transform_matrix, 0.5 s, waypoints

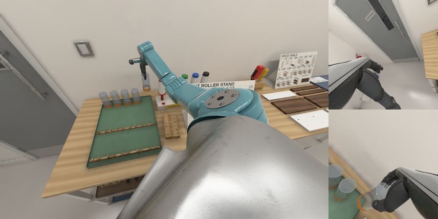R 566 -592 235, 1 0 -100, 74 -67 0, 49, tips 15 16 124, 21 79 125, 3 81 125. L 458 334 529, 0 0 -100, -100 0 0, 96, tips 15 12 123, 21 -106 124, 4 -106 125. Base. Head -58 46. Camera 78 -68 618, 37 -59 -72, -85 -53 0
right matrix: 0.669 0.743 0.005 0.566 0.743 -0.669 -0.001 -0.592 0.003 0.005 -1.000 0.235; gripper: 0.049; thumb: 0.015 0.016 0.124; index: 0.021 0.079 0.125; middle: 0.003 0.081 0.125
left matrix: 0.000 -1.000 0.000 0.458 -1.000 0.000 -0.001 0.334 0.001 0.000 -1.000 0.529; gripper: 0.096; thumb: 0.015 0.012 0.123; index: 0.021 -0.106 0.124; middle: 0.004 -0.106 0.125
base: 0.000 0.000 0.000
head: -1.015 0.799

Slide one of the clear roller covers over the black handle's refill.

right matrix: 0.852 0.523 0.001 0.517 0.523 -0.852 -0.006 -0.657 -0.002 0.005 -1.000 0.329; gripper: 0.034; thumb: 0.017 0.041 0.118; index: 0.020 0.062 0.123; middle: 0.004 0.071 0.123
left matrix: 0.000 -1.000 0.000 0.458 -1.000 0.000 0.000 0.334 0.000 0.000 -1.000 0.529
